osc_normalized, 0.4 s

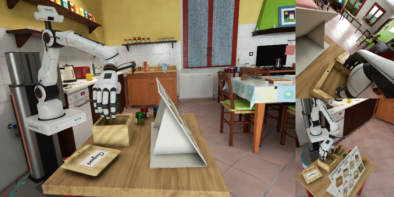R 687 -36 894, 0 0 -100, 48 -88 0, 86, tips 21 13 177, 30 120 178, 5 120 178, -17 116 173, -40 124 155. Base. Camera 1223 -592 1122, -52 82 -23, 85 52 -6

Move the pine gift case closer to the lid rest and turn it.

[0.000, 0.000, 0.000, 0.000, 0.000, 0.000, -0.98, -0.001, -0.128, -0.005, 0.001, 0.110, 0.001, -0.001, 0.140, 0.001, 0.000, 0.133, 0.002, -0.006, 0.117, -0.049, 0.000, 0.000, 0.000]
